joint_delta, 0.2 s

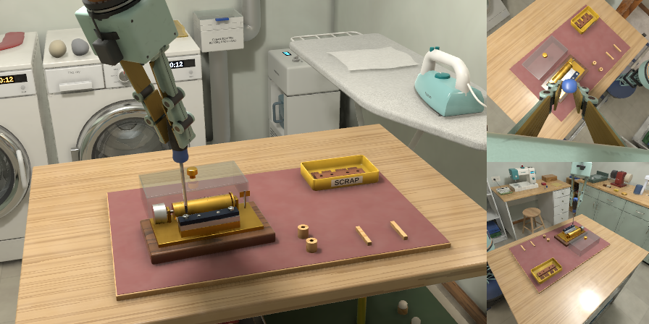R joints 28 38 88 -20 66 123, 675 -460 249, -29 -19 -94, -63 78 4, 31. Torso joints 145. Camera 755 580 652, -17 -90 -41, -98 20 -3

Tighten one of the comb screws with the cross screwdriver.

R490453592443375300469
